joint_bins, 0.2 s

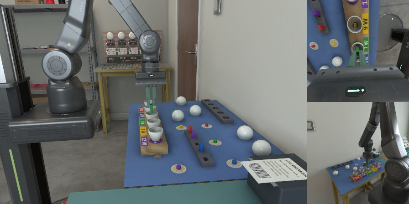R joints 5 29 115 0 36 87, 389 -95 906, 0 0 -100, -100 4 0, 8. Torso joints 472. Base. Camera 316 -899 1148, 10 95 -29, 99 -11 -2

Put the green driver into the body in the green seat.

128 138 130 128 117 128 13 128 128 128 128
